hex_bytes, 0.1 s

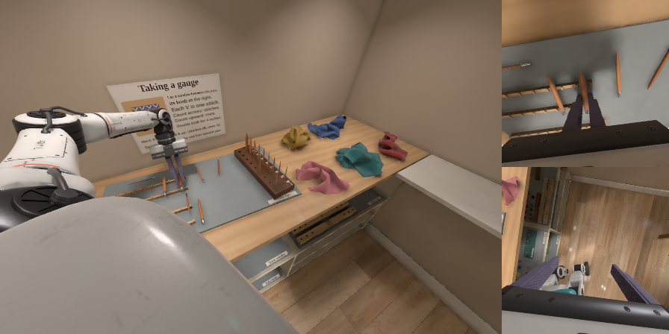R 344 214 -122, 7 99 13, 51 8 -86, 128. L -298 509 494, 14 94 -31, 92 0 40, 14. Base. Head 42 41. Camera 545, 0 66 75, 100 0 0

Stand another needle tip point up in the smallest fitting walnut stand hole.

8008008008008008000007E080E79B79181F865FF4800800800800800
